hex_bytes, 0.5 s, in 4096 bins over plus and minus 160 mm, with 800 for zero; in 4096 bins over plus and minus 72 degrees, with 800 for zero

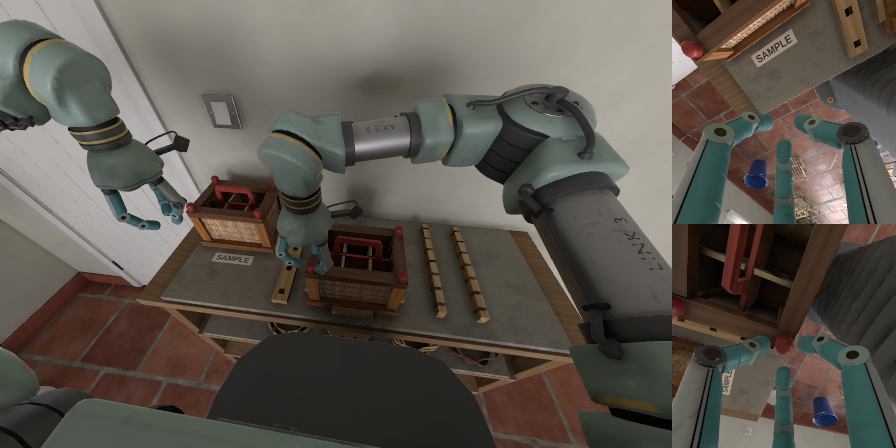R -52 377 267, 0 100 0, -30 0 -95, 34, tips 0 -25 146, 22 12 147, -22 12 146. L -332 303 314, 0 100 0, 99 0 -13, 26, tips 0 21 147, 18 -11 147, -18 -10 147. Base. Camera 567, 0 72 70, 100 0 0

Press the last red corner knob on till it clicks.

800800800800800800DBF8008668017967C28028507D0802800800800800800800D0E800800800800800800800800800800800800
